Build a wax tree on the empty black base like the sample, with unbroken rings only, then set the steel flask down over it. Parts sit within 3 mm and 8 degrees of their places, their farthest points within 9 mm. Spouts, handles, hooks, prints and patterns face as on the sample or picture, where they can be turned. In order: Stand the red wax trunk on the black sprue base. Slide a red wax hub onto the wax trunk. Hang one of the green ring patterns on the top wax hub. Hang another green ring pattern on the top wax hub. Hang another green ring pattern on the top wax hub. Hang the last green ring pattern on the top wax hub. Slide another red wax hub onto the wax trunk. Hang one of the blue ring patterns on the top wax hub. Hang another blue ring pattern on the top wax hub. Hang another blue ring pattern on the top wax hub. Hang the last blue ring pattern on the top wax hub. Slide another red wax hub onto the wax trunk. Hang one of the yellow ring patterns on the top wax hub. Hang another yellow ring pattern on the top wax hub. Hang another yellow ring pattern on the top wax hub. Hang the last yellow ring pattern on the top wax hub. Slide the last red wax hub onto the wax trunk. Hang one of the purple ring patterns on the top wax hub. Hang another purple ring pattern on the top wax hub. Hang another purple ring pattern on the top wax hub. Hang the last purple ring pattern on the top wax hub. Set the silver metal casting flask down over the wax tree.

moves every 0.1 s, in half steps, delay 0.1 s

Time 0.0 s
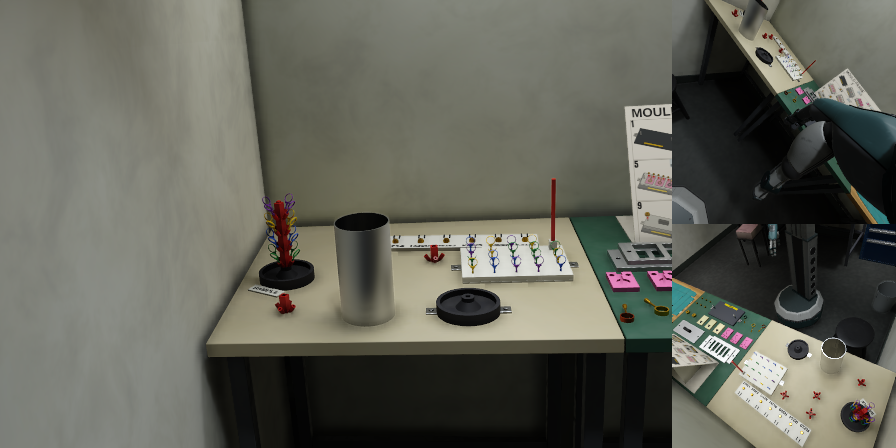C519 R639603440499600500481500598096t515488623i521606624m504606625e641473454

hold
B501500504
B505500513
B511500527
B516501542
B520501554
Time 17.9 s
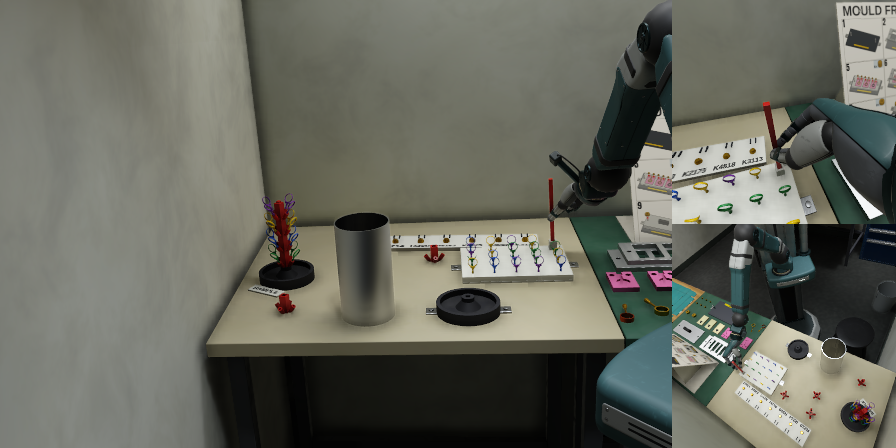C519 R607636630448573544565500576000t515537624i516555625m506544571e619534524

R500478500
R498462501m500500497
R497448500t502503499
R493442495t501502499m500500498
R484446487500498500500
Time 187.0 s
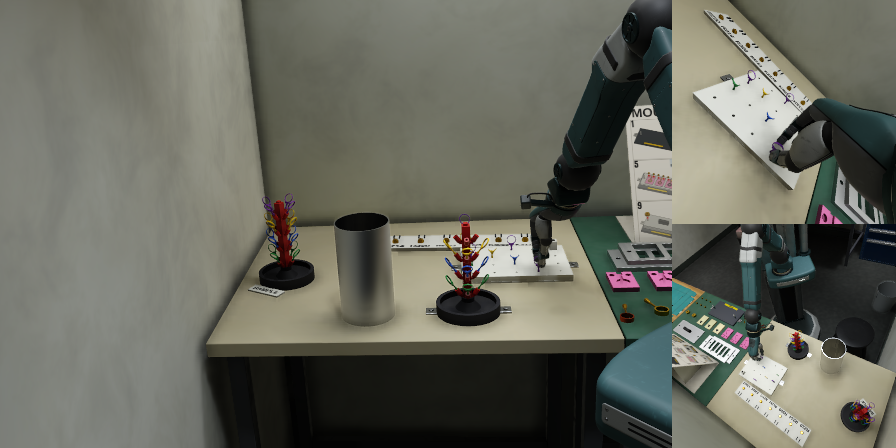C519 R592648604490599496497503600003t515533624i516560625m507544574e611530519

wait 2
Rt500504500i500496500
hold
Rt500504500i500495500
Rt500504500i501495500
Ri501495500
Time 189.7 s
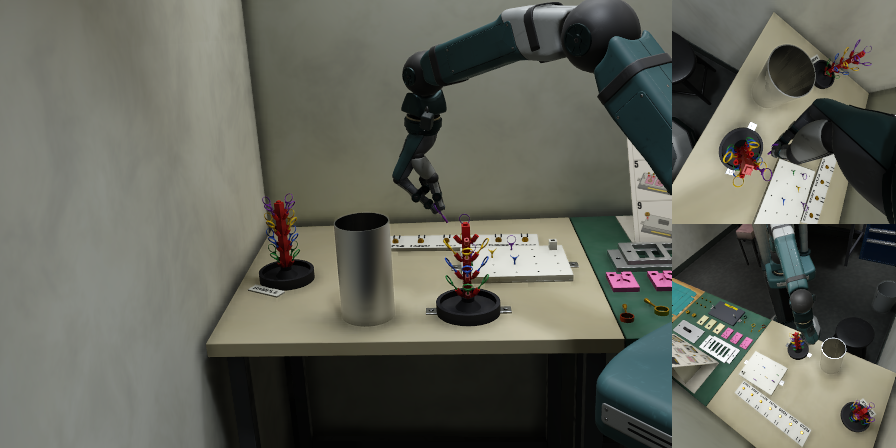C519 R538608577552585486422553532000t515541625i517551626m507544567e587530509

R511522489
R509514495
R504506499500502500500
hold
hold
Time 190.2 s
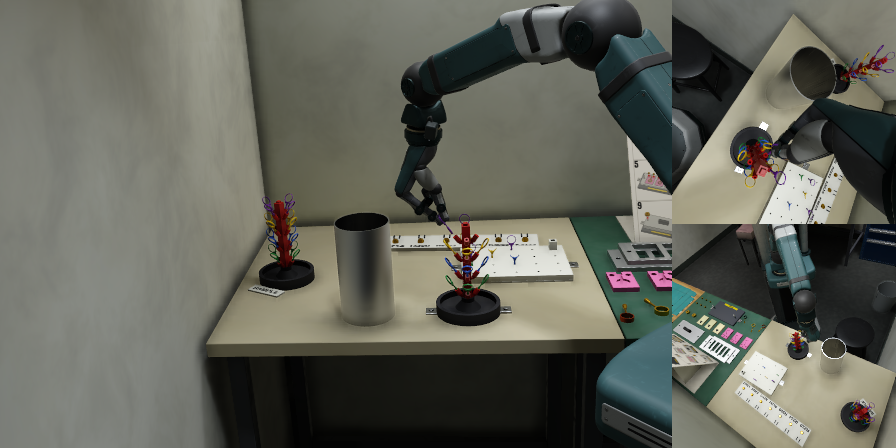C519 R540612574553583486422555529000t515541625i517551626m507544567e587529508

R503502500498502497500
R504506499495502497500
R506508498
R507510499
R512508499500502500500
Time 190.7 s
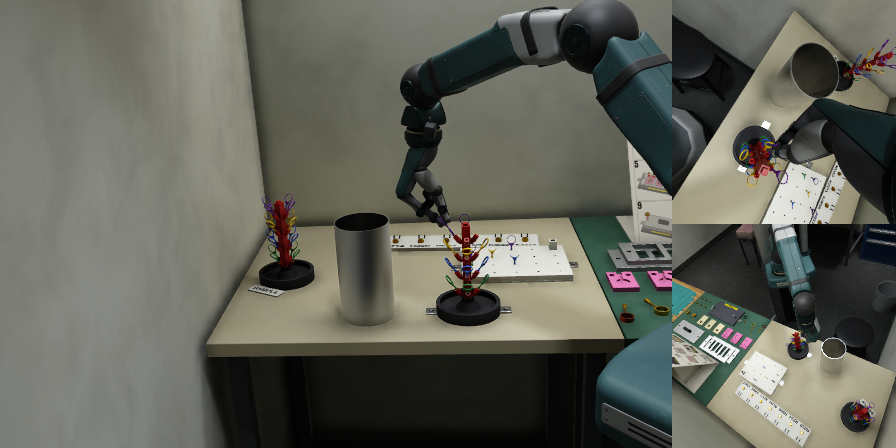C519 R541613574555582483423557528000t515541625i517551626m507544567e587530509

R513506500
R514506499500502500500
R513508500500502500500
R510510500
R510510500500502500500
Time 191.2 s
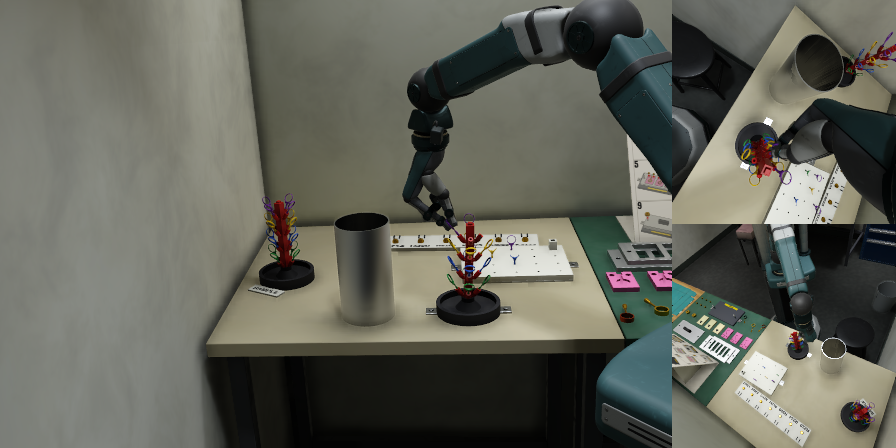C519 R544615574554582482423557530000t515541625i517550625m507544567e588529509

R507508499
hold
hold
hold
R497502500
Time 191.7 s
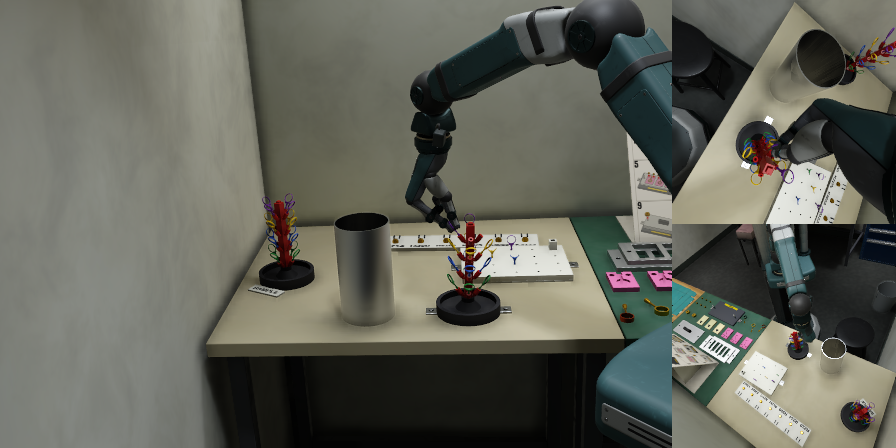C519 R545616574554582482424557530000t515541625i518550625m507544567e589529509

R491502502500498500500
R488502504
R490502503500498500500t501504499i500496499
R493500501t501502499i499500500m500500502
R496500501t500495499i499506500m500500504
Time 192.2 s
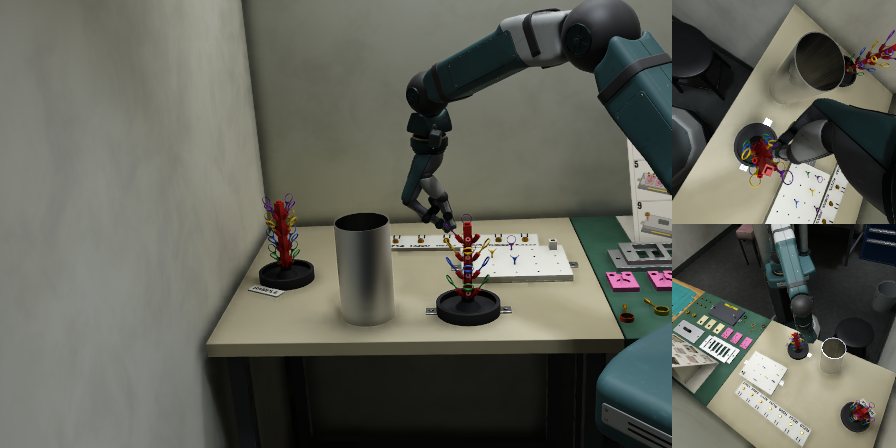C519 R543616574554582483423557529000t514540625i517549625m507544567e587530510

Rt500490499i498515501m500500505
Rt501492500i498516500m500500504
Rt500496500i499508499m500500503
Ri500501499
Rt500501500i500498500
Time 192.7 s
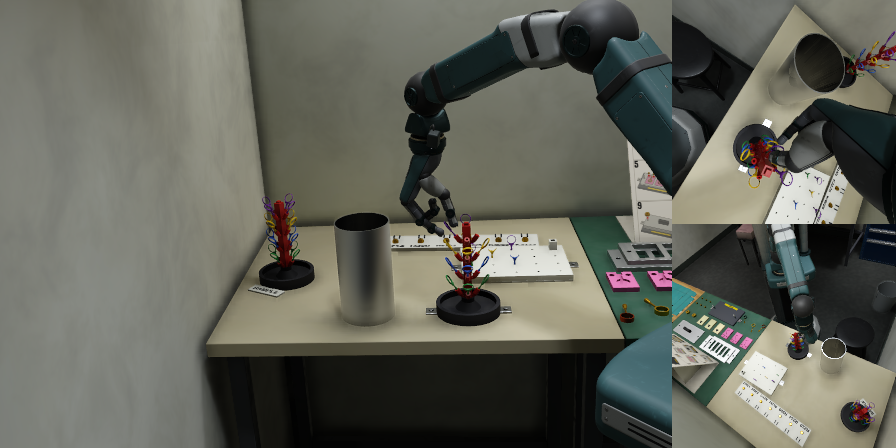C519 R542616574554582483423557529005t515532624i515562625m507544574e587530510

hold
R500498500
R496492501500498500500
R486478501
R477466503500498500500
R480468516502504503500
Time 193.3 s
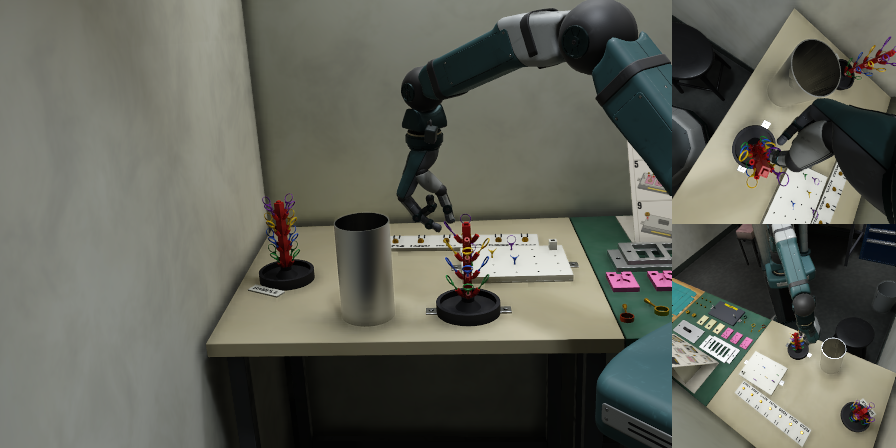C519 R540612575554582483423557529004t515533624i515561625m507543574e586531510

R490480533507514505500
R513506556511532511500
R533530574518546516500
R548546587520554519500
R553552593520558522500
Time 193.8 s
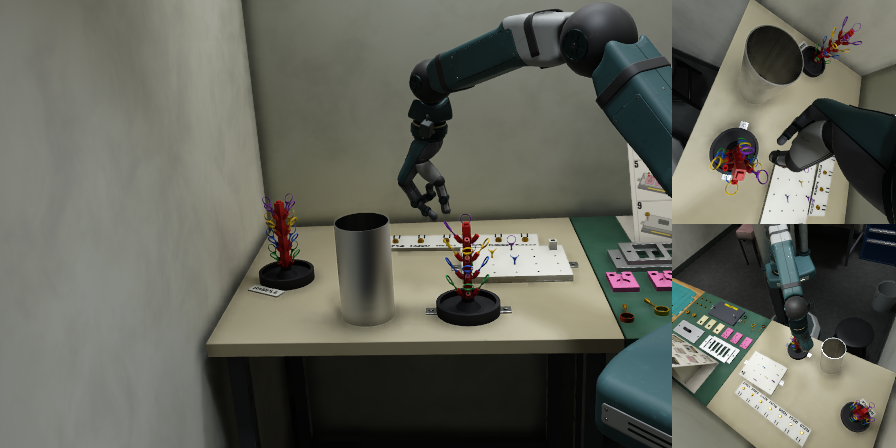C519 R543615589540589479430544556004t515533624i515561625m507543574e590533514

R554554597521558524500
R556556596523558525500
R557558595524556527500
R558558592522554528500
R556560591522550528500
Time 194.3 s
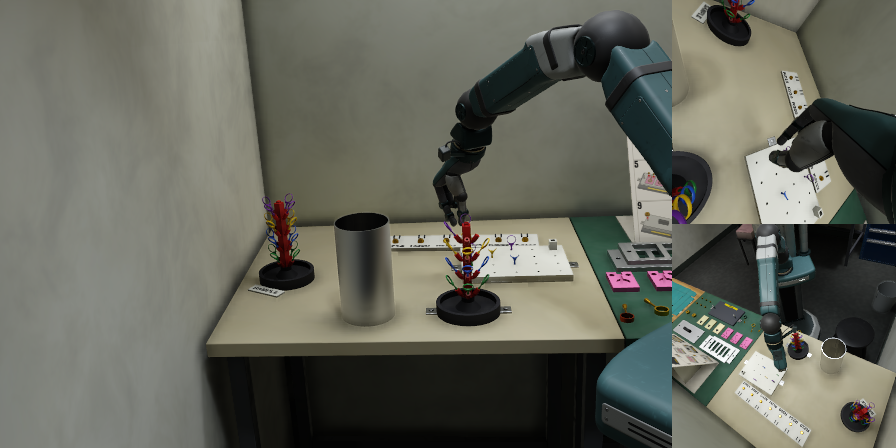C519 R555630614508598484461518590004t515533624i515561625m507543574e596537523

R552562582521544527500
R539564559515530519500
R523566533509516511500
R510556513
R505544503502502503500
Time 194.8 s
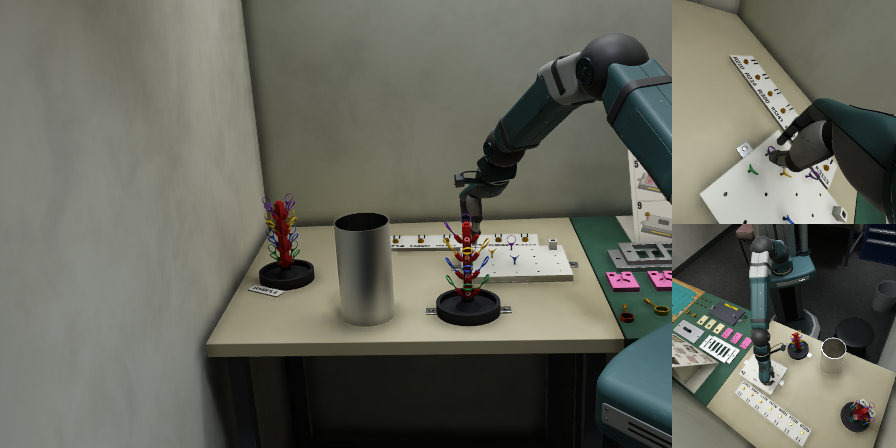C519 R562645627491599494482504598004t515533624i515561625m507543574e599546531

R503522500
R502510499
R500500500500500500500
hold
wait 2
Rt500505500i500495500
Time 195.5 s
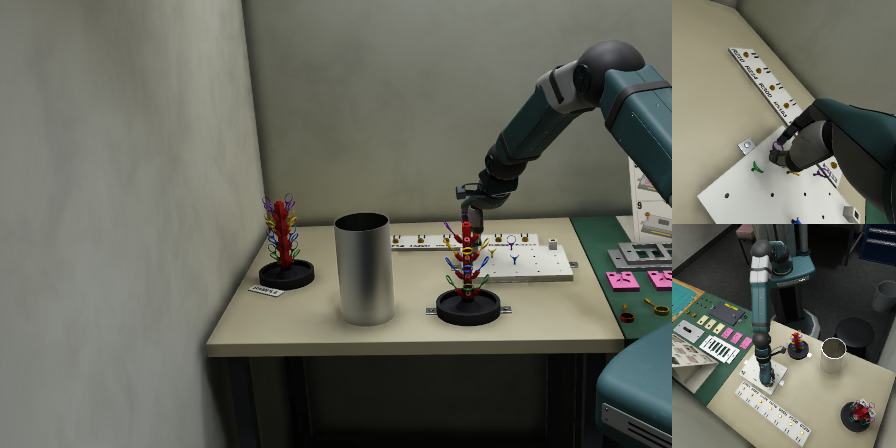C519 R562648627491599495483504598004t515533624i515561625m507543574e599547532

hold
Rt500505500i501495500
Rt500505500i501494500
Rt500504500i501495500
Rt500505500i500495499
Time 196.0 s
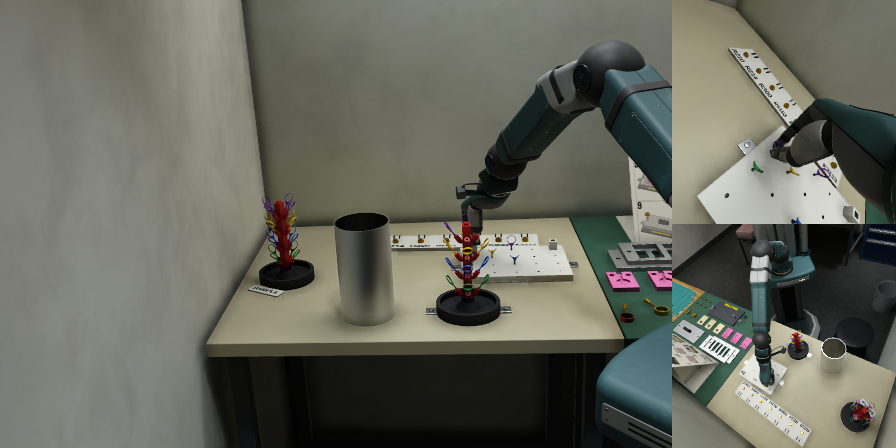C519 R562648627491599495483504598000t515540625i517554626m507543574e599547532

R500492500t501504498i501494498m500500499
R500480500t501505498i501494498m500500497
R502460499
R502440499t500505499m500500497
R501430492495508504500m500500497
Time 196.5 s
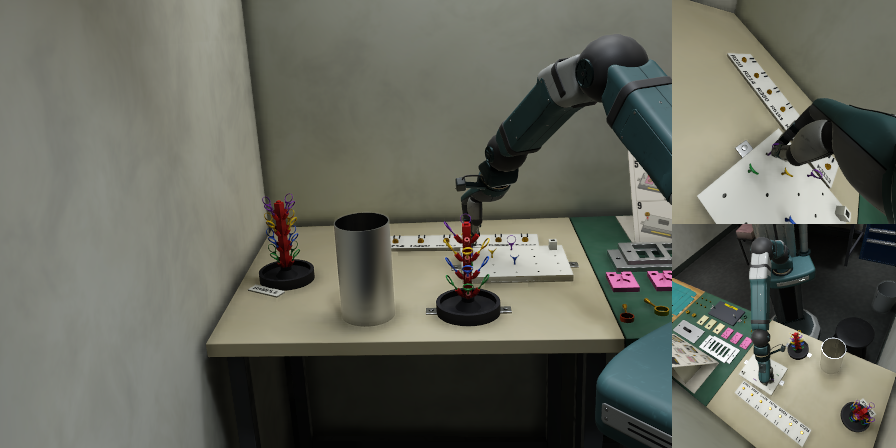C519 R562641627491599495483503598000t515541624i517551625m507544571e600544529

R503436478487522513500m500500497
R507448461478540520500
R511458446470556526500
R510464436465566527500
R509466431464570526500
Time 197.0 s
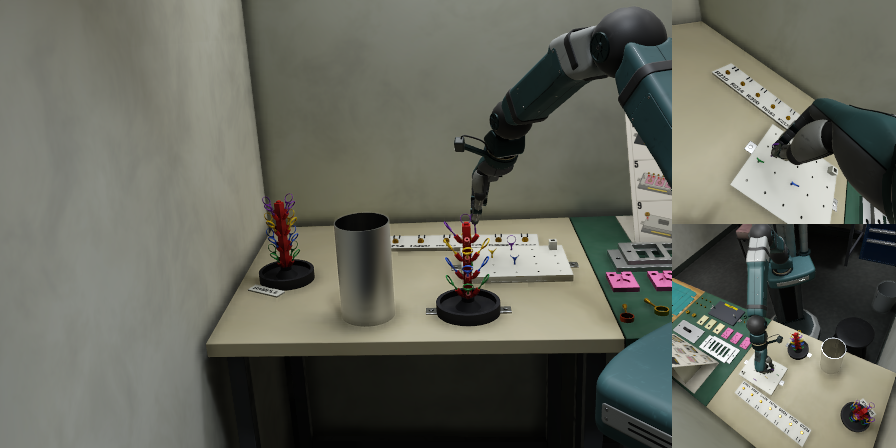C519 R563627614465592482523527593000t515541625i517551625m507544568e602533521

R511468430465570523500
R511468430468570520500
R510466429468572518500
R509466427467572513500
R506468427467572510500
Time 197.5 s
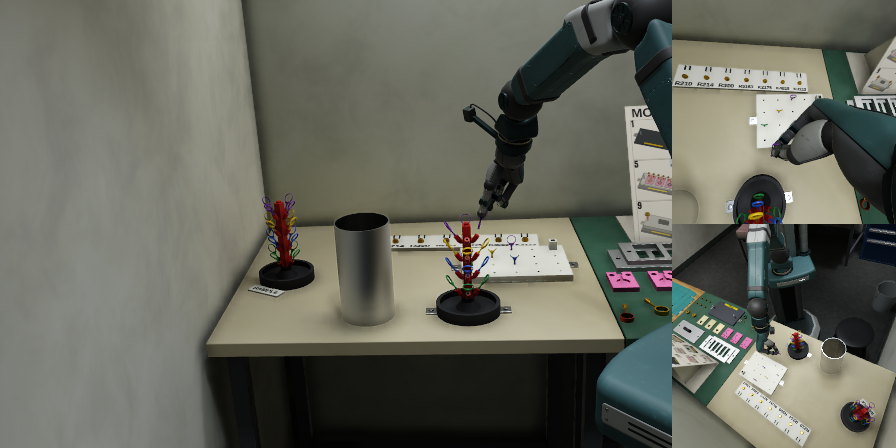C519 R565618598443581488562553558000t515541625i517551625m507544568e605523509

R506470427469572506500
R505468425471572502500
R505468425472570500500
R501468428473568495500
R499472432477564493500
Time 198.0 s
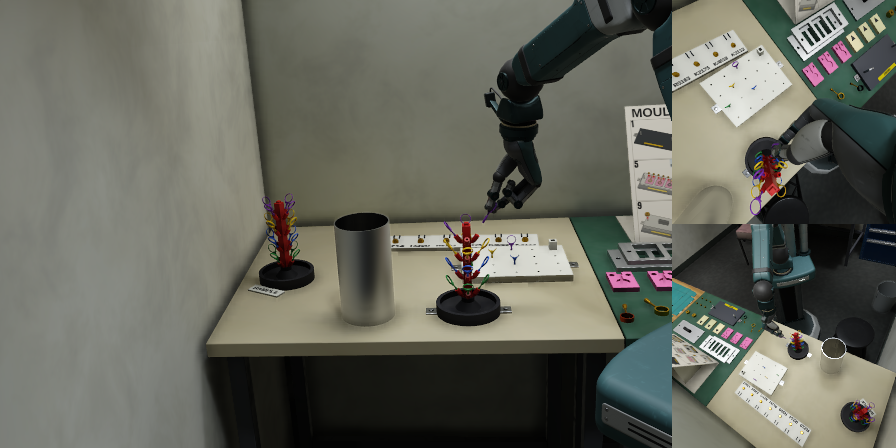C519 R566610580439579507579562497000t515541625i517551625m507544568e607517497

R494484444481552492500
R486504463487534493500
R481520482491516495500
R482522494
R489514499
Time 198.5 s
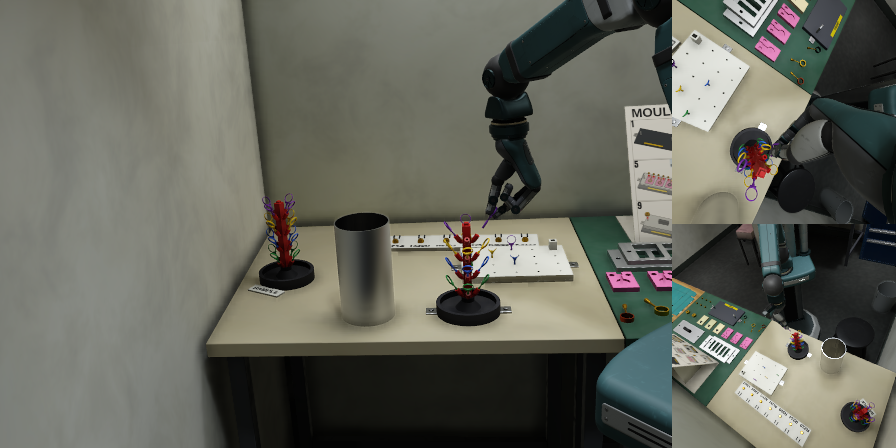C519 R563611571446583515577556469000t515541625i517551625m507544568e605517496

R496506501
hold
hold
hold
R501504502508504504500
R501510504513510507500
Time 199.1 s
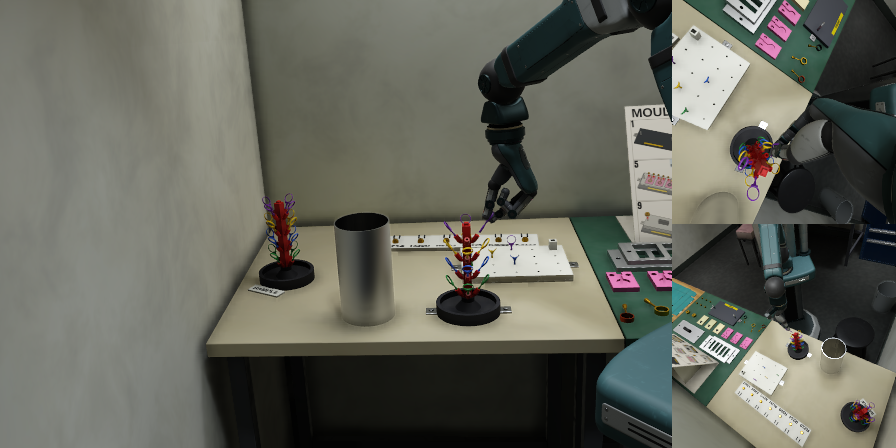C519 R563612571446583515577556469000t515541625i517551625m507544568e604517496

R500510503512508506500
R496510501
R487508500500498500500
R483506498500496500500
R482504496500496500500
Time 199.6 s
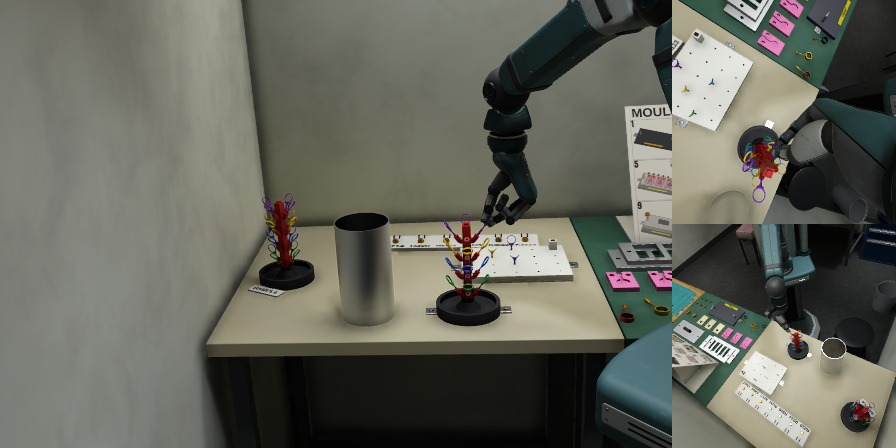C519 R561614572444580522574560470000t515541625i517551625m507544568e604516495

R485504497500496500500t501504499i501496499
R486506498500496500500
R489508499
Rt500504499i500496499
hold
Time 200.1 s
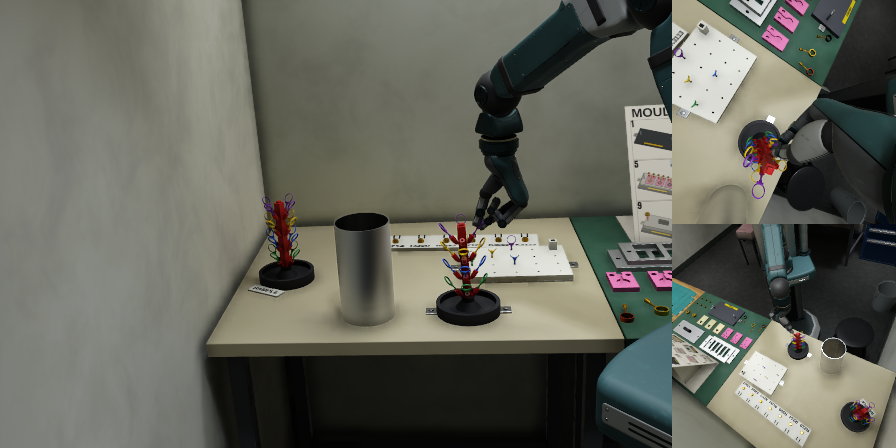C519 R558615571443580521575560472000t515541625i517551626m507544568e603517495

Ri500495498
Rt501506498
Rt501508498i501494498
Rt501509498
hold
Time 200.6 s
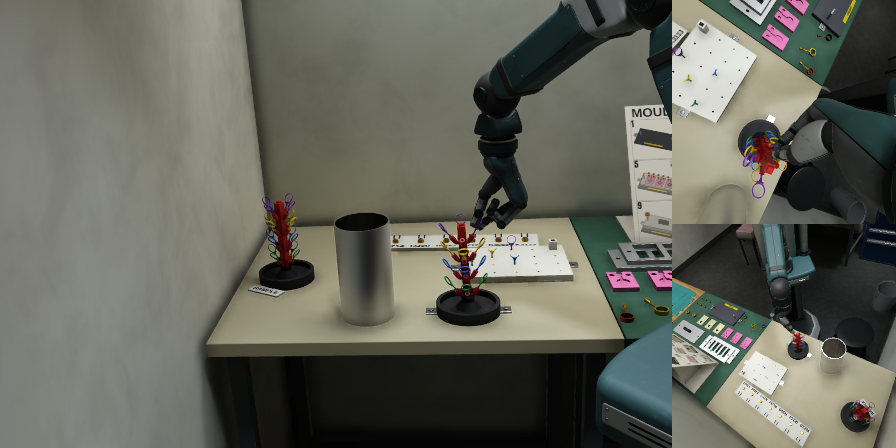C519 R558615571443580521575560472000t514539625i517549625m507544568e603517495

R499504496
R501504494t502510497
R505502496
R510502503500502500500
R512500506i501494498
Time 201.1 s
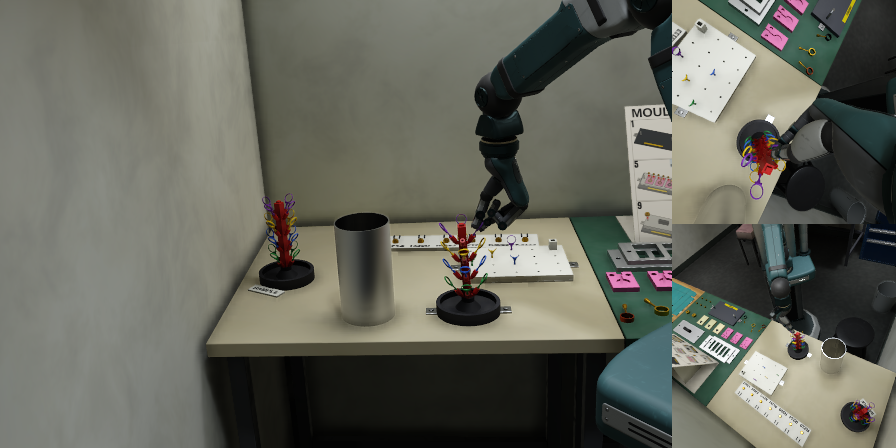C519 R558616571443580521575560472000t514540625i517549625m507544568e604517495

R514500504500504500500t501508498i500497499m500500501
Rt501504499i500499500m500500504
Rt501496499i499505500m500500505
Rt501490499i498513501
Rt501492499i499511500m500500502
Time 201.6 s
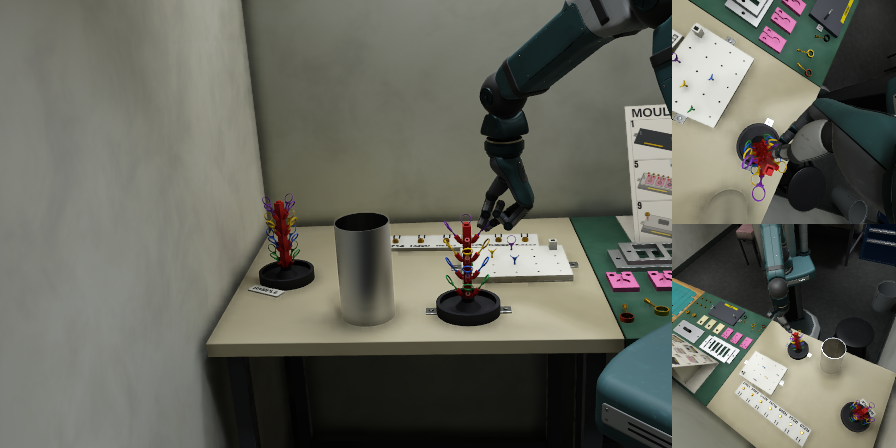C519 R560616571444580522574560471000t514539625i517552625m507543572e604516495

Rt500496500i499507500
Rm499500501
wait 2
R503498500
R504494499
R513480497500502500500
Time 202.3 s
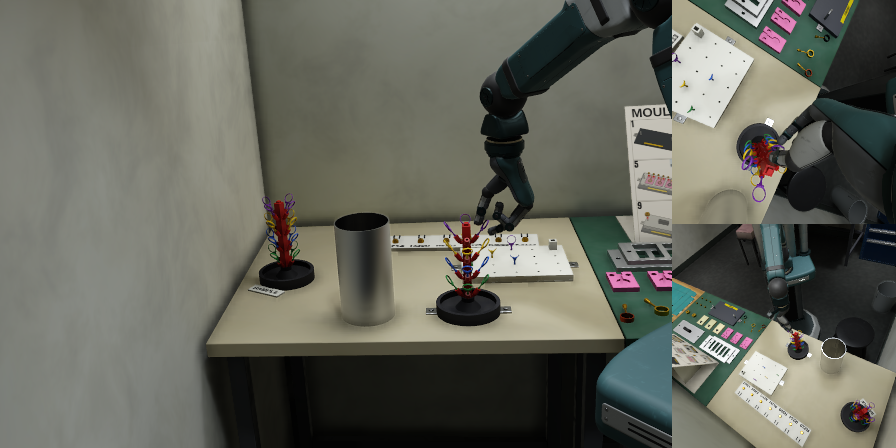C519 R561615571444580522574560471004t515533625i515561625m506544574e604516495

R522470498
R529468505501498502500
R531476516505490503500
R530496538511476504500
R527516557517462505500
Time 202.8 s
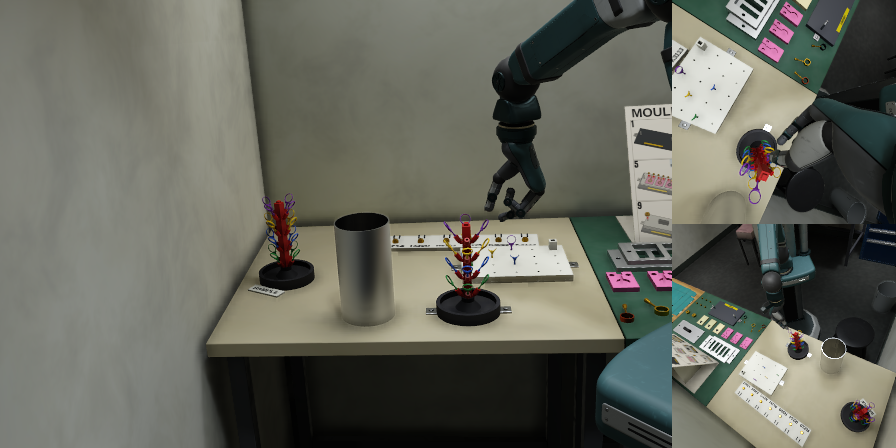C519 R567609573442578522575562476004t515533625i515561625m506544574e608515492

R524530573520450502500
R524536578523446500500
R524536578525444496500
R524534578526444495500
R524534578527442492500
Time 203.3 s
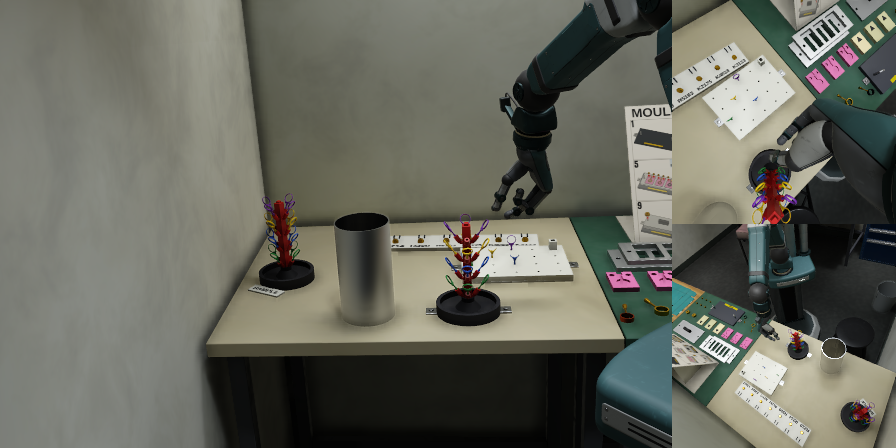C519 R572617591435576508575562522004t515533625i515561625m506544574e609520504

R525534580529442488500
R524536578529442485500
R521538578529442482500
R521538578529442479500
R520536576527444476500
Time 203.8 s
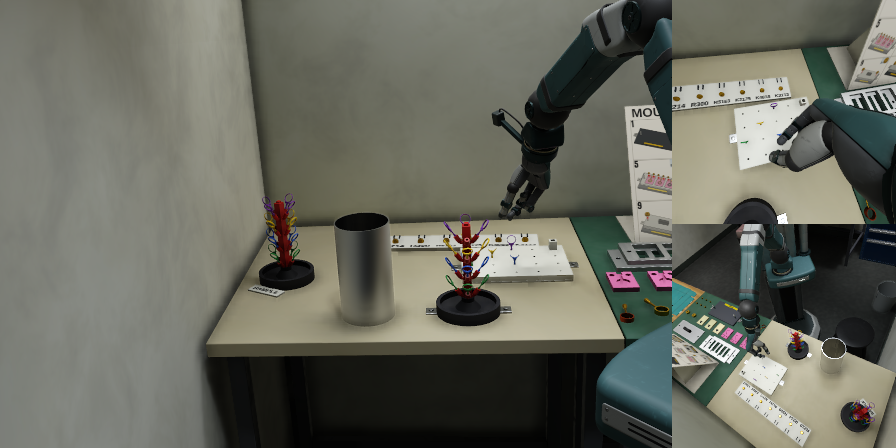C519 R578626611446584495558542570004t515533625i515561625m506544574e609528517

R518534575527444473500
R517536576529444472500
R515540570530448471500
R514546563526454472500
R511552543518468481500
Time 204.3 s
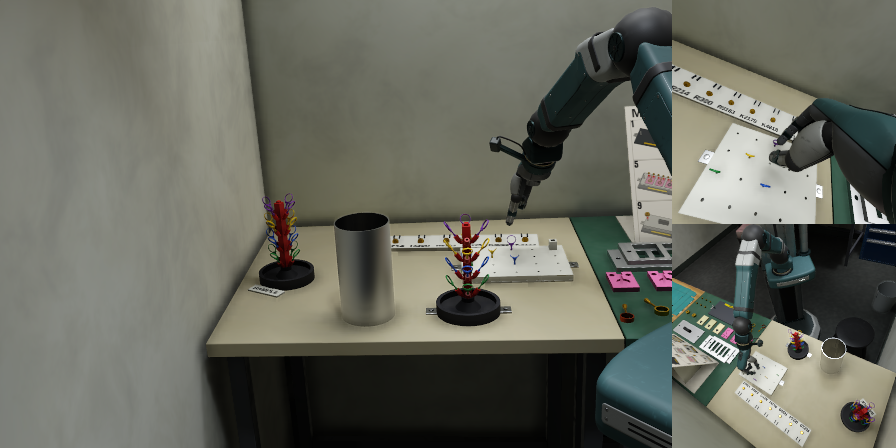C519 R583636629471595496523511597004t515533625i515561625m506544574e609540529

R506556523511484489500
R501548507505494496500
R501536502502498499500
R500520500
hold
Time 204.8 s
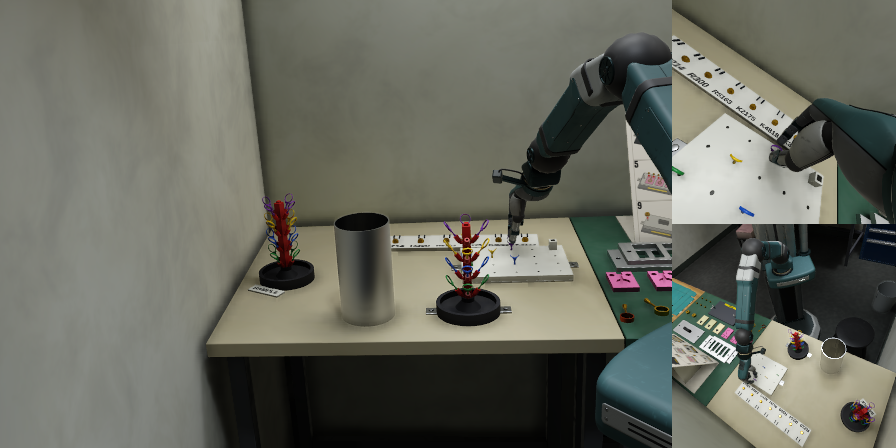C519 R585648634478598499512504599004t515533625i515561625m506544574e609547534

hold
hold
Rt500506500i500495500
hold
Rt501506500i501495500
R500502500t501505500i501495500
